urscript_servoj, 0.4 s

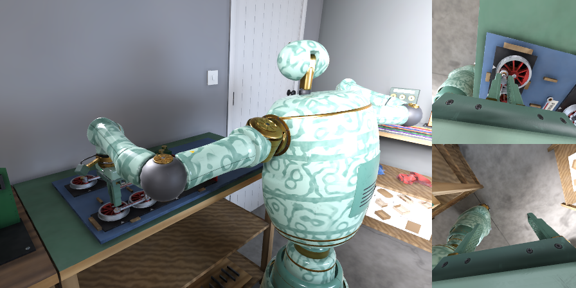R joints 106 135 -77 131 144 -130 -121, 169 -530 132, 2 -2 -100, -27 -96 1, 98. L joints 125 96 -109 103 -130 117 -122, 378 545 80, -1 -1 -100, 100 0 -1, 14. Torso joints 256. Base. Camera -324 817 508, 67 -66 -33, -70 -72 1
servoj([1.8415, 2.3559, -1.3404, 2.2901, 2.5171, -2.2620, -2.1130]) # right
rq_move(29) # right
servoj([2.1828, 1.6694, -1.9049, 1.7925, -2.2687, 2.0426, -2.1228]) # left
rq_move(224) # left
set_torso([0.256])
set_base([0.000, 0.000, 0.0000])

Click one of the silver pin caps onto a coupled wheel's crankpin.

servoj([2.1783, 1.6714, -1.9104, 1.7931, -2.2629, 2.0226, -2.1134]) # left
rq_move(255) # left
set_base([0.000, 0.000, 0.0001])
